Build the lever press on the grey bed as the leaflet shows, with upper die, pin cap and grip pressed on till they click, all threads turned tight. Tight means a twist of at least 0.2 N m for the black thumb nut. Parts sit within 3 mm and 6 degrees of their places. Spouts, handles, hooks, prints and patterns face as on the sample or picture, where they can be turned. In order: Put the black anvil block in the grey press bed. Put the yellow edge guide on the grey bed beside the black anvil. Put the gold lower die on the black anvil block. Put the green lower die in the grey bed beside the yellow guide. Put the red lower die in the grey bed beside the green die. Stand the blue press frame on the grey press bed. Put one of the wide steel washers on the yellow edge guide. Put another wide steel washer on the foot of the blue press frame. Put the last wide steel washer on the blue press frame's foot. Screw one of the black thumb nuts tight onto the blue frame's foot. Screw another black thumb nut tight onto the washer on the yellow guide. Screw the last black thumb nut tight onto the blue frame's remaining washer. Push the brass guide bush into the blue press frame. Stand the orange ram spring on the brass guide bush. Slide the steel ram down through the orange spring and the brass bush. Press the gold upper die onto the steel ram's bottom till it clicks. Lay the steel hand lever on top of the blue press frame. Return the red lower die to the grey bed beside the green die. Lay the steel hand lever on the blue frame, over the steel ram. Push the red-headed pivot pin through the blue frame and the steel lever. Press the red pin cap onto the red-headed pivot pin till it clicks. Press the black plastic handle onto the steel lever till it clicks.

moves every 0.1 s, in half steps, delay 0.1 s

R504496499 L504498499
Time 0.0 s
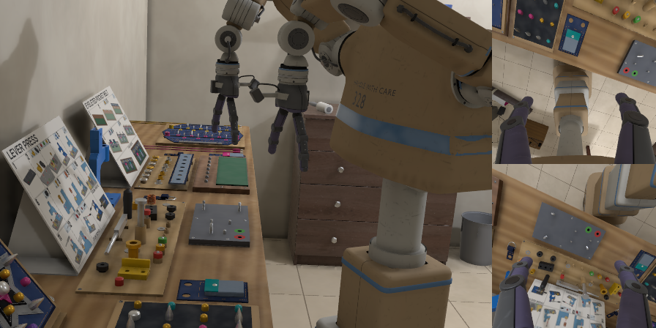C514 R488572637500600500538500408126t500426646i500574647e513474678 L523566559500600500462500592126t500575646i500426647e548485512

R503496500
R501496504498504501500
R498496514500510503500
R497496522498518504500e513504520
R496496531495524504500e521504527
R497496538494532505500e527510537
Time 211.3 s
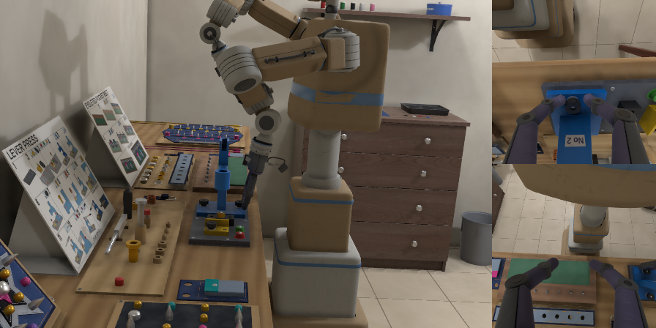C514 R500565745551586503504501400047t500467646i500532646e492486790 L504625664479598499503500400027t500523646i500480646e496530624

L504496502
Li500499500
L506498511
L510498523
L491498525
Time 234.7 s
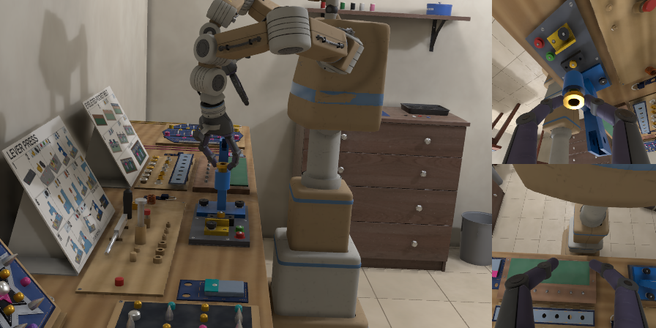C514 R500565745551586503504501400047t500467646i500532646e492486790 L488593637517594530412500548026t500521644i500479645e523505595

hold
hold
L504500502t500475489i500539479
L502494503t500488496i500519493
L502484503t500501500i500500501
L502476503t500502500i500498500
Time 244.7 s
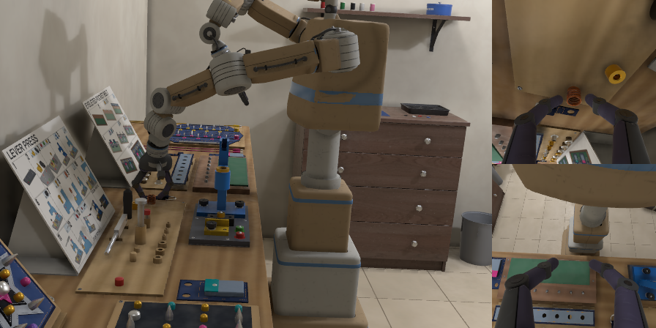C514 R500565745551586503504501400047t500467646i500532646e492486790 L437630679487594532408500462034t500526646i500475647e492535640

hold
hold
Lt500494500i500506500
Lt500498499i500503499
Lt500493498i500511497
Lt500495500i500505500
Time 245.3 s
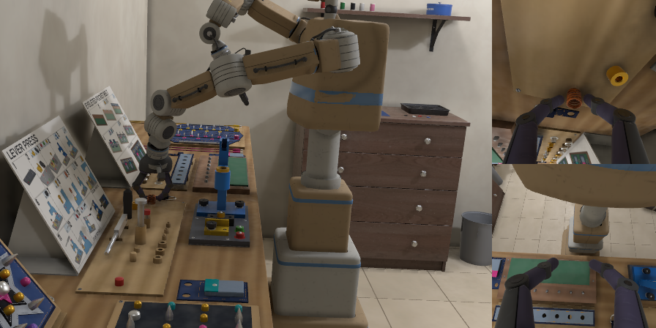C514 R500565745551586503504501400047t500467646i500532646e492486790 L437630679487594532408500462027t500522646i500478646e492535640

Lt500497501
Lt500499500i500502500
Lt500494497i500512495
Lt500488495i500520491
L504494502t500486494i500521490
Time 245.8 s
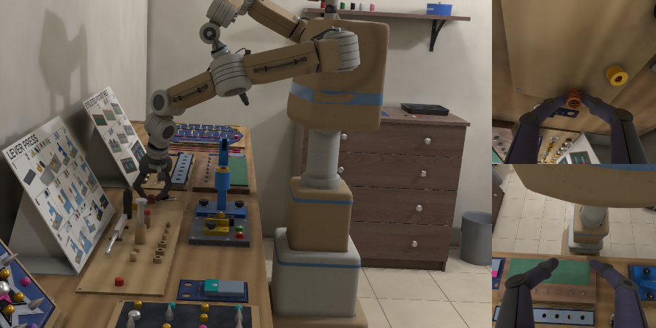C514 R500565745551586503504501400047t500467646i500532646e492486790 L437630679487594532408500462021t500519646i500482646e492535640

L504480502t500485494i500522491
L506462498498502501500i500521491
L517446486497510500500
L535436473497522500500e502446458
L555426454496536498500
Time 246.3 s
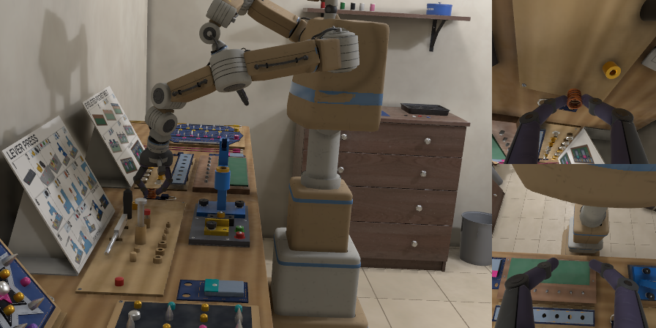C514 R500565745551586503504501400047t500467646i500532646e492486790 L438622677488594531406499466018t500519645i500484645e492528633

L571422441493546498500
L580420434493554498500
L585424433496560498500
L586426432498564497500
L586428432499566496500
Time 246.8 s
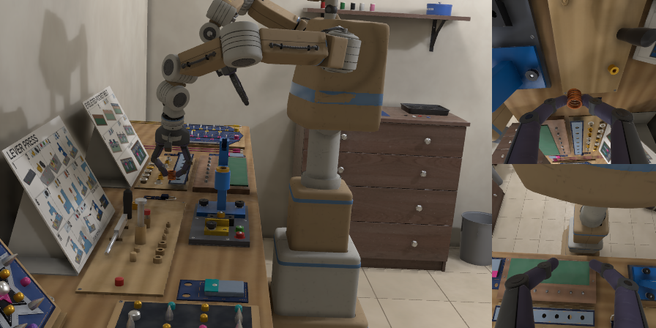C514 R500565745551586503504501400047t500467646i500532646e492486790 L457604662501596529400498510018t500519645i500484645e501510615

L588430433501564494500
L589430432503562495500
L585438436503554495500e546468461
L581444438503546495500
L569460448503536495500
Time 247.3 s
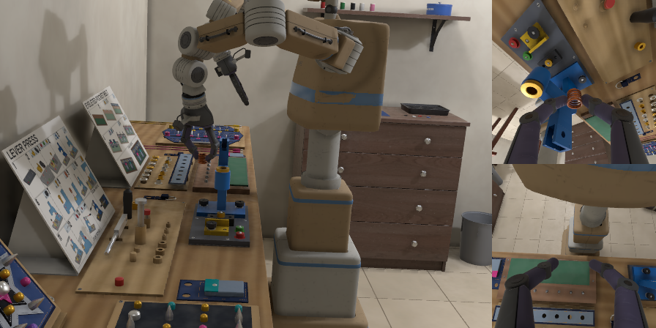C514 R500565745551586503504501400047t500467646i500532646e492486790 L478587644517595526418499557018t500519645i500484645e514500603

L555474459503524495500
L535492477502512496500
L518504491
L508508497
hold
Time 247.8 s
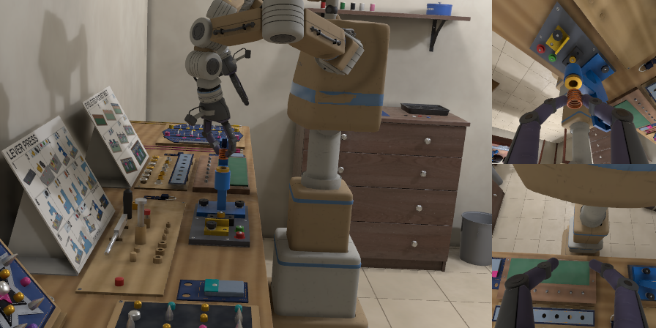C514 R500565745551586503504501400047t500467646i500532646e492486790 L488584637523594525427500568018t500519645i500484645e520499599

hold
hold
hold
hold
L502498503
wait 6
L502498503498502501500
L502500503498502504500
L502504503497500505500
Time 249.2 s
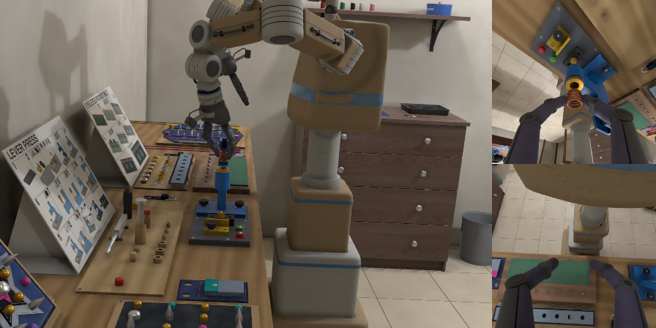C514 R500565745551586503504501400047t500467646i500532646e492486790 L488585637523594524428500569018t500519645i500484645e520500599

L502506503497498505500
L502506503
L502508503497500502500
L502508503
L502508503
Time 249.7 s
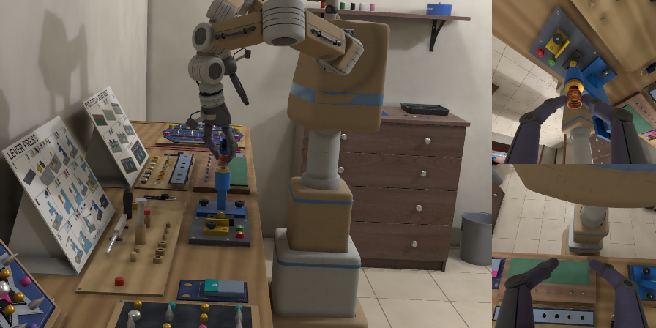C514 R500565745551586503504501400047t500467646i500532646e492486790 L488588637520595522427499569018t500519645i500484645e520501599

L503506500
L503506500
hold
L502500503
hold
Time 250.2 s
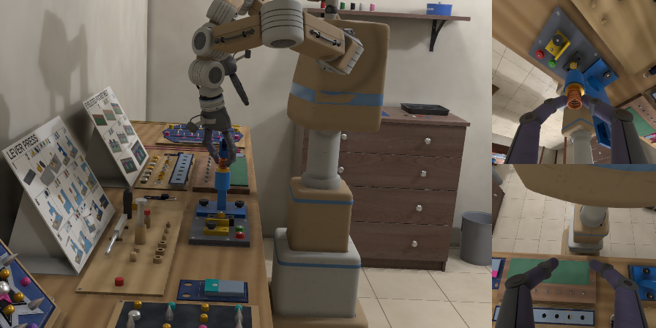C514 R500565745551586503504501400047t500467646i500532646e492486790 L488590636520595522427500569018t500519645i500484645e519501599

hold
Lt500488496i500516494
Lt500496499i500505499
L502496503t500501500i500499500
Lt500503500i500497500
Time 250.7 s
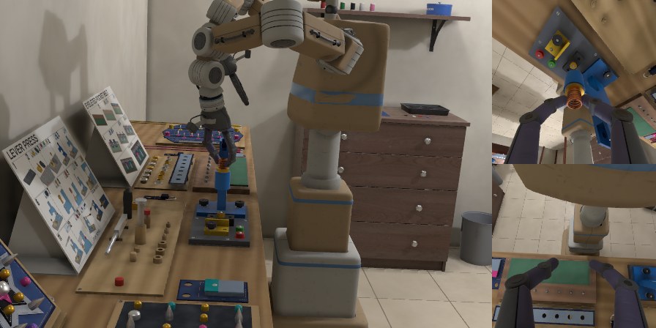C514 R500565745551586503504501400047t500467646i500532646e492486790 L488590637520595522427499569021t500520645i500482646e519501599

Lt500505500i500496500
Lt500507500i500493500
Li500493501
hold
L504494502
L504482502
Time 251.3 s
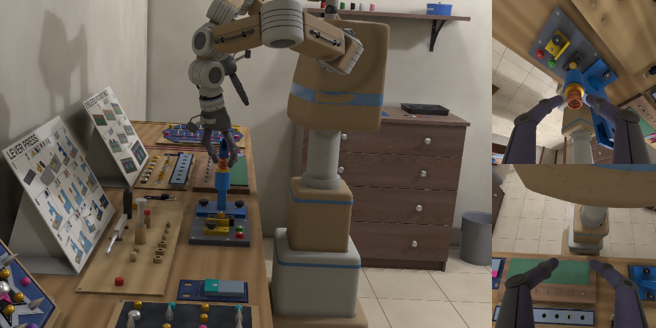C514 R500565745551586503504501400047t500467646i500532646e492486790 L488590637520595522427500569036t500527645i500474646e519501599

L500468503t500500501
L491460507
L477460516494500502500
L454476526481492505500
L430494537472482509500
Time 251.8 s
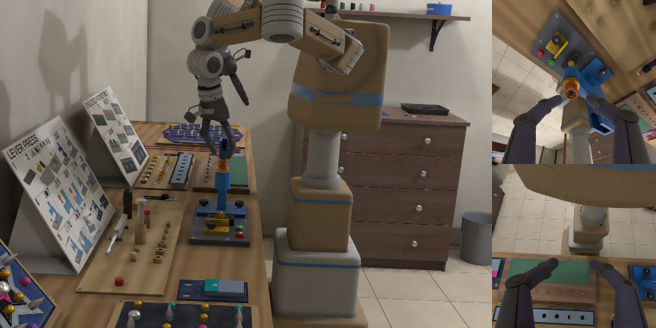C514 R500565745551586503504501400047t500467646i500532646e492486790 L485582638519596519427501568037t500527646i500474647e516497603

L417520547471470515500
L420540550475464520500e434510572
L438548544487472516500
L457548536499484508500
L476538524504492505500
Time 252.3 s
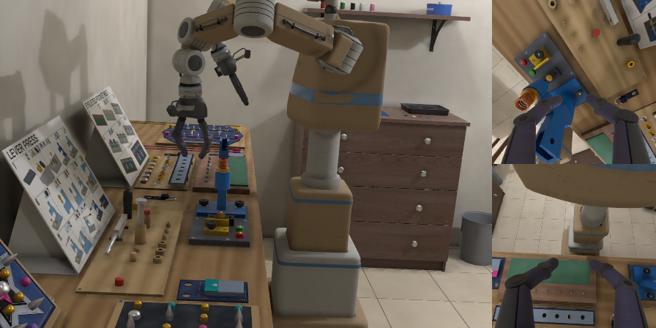C514 R500565745551586503504501400047t500467646i500532646e492486790 L465590648506600503413504549037t500527646i500474647e502499618

L490522516
L499510508
hold
hold
L501496502
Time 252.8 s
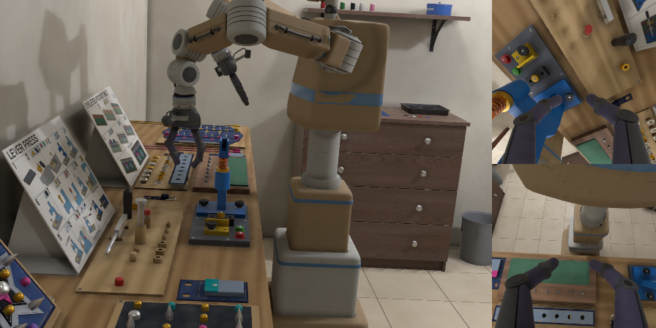C514 R500565745551586503504501400047t500467646i500532646e492486790 L463595651505600505412502547037t500527646i500474647e500502619

hold
hold
B500501500
B502507500
B505519500
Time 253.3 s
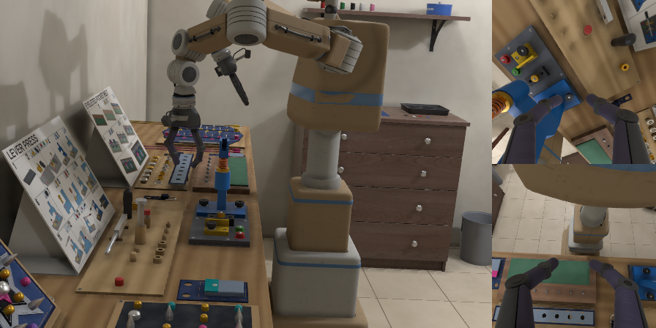C514 R500565745551586503504501400047t500467646i500532646e492486789 L463595651505600505412502547037t500527646i500474647e500502618

B508533500
B511545501
B514554501
B516560501
B516562500
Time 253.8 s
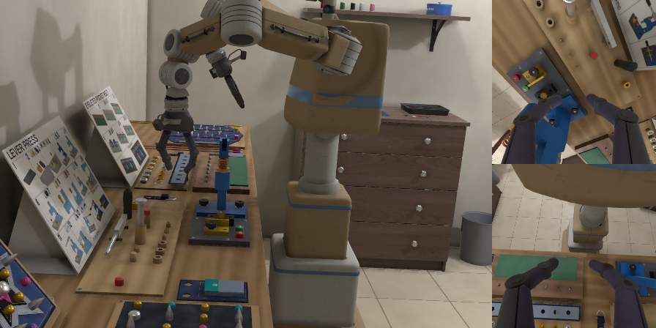C514 R495565724551586503504501400047t500467646i500532646e486486765 L458595630505600505412502547037t500527646i500474647e495502595

B516561500
B515558501
B512549501
B509538501
B506525500
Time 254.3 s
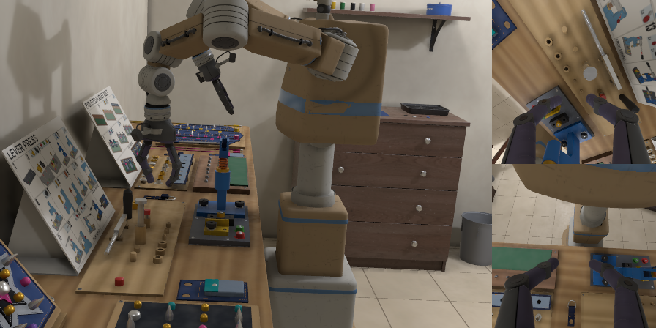C514 R488565694551586504504502400047t500467646i500532646e480486739 L451596600505600506412502547037t500527646i500474647e489502568

L505494509
hold
hold
hold
hold
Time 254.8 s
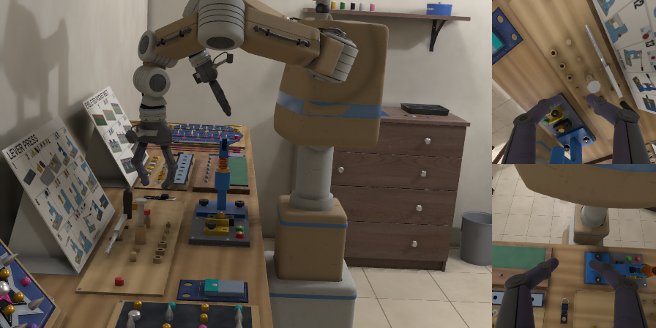C514 R488565692551586503504501400047t500467646i500532646e480486736 L451595597505600505412502547037t500527646i500474647e488502565

hold
hold
hold
hold
hold
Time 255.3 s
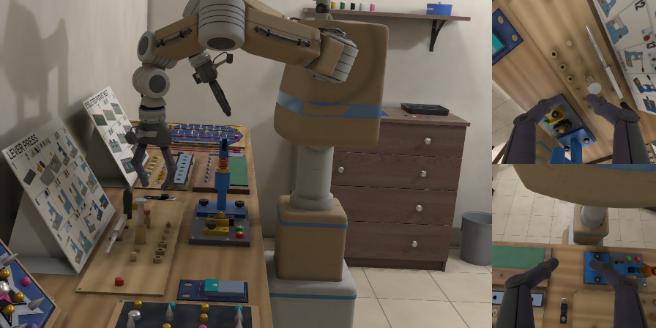C514 R487565691551586503504501400047t500467646i500532646e480486736 L451595596505600505412502547037t500527646i500474647e488502565

hold
L490500513498496501500
L474504525495492504500
L466510534494490505500
L466514534492488506500
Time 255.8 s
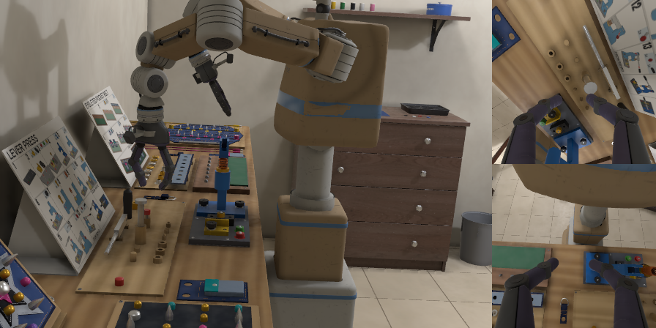C514 R488565690551586503504501400047t500467646i500532646e480486736 L447596599503600503410501544037t500527646i500474647e485503570

L477516523495490507500
L490516510497494505500
L500508503
L501504502
hold
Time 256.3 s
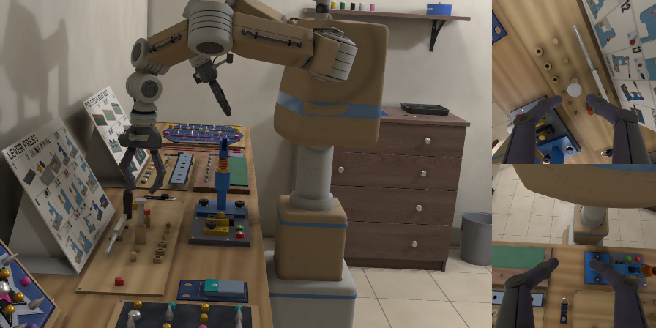C514 R488565691551586503504501400047t500467646i500532646e480486736 L442600603500600500408500538037t500527646i500474647e482506575

hold
L504496502
L504496502
hold
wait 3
L500514497
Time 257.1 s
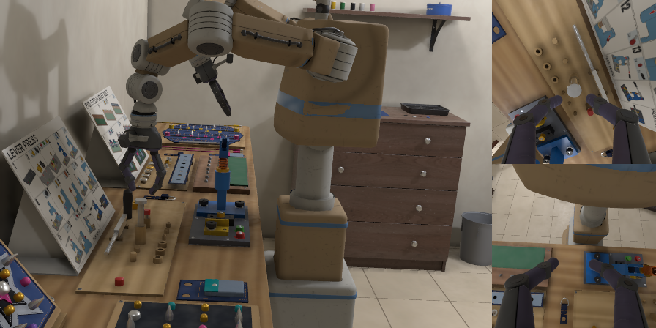C514 R487565691551586503504501400047t500467646i500532646e480486736 L442600603500600500408500538037t500527646i500474647e482506575

L498528494
L499532496
L502526499
L502514503498500501500
hold
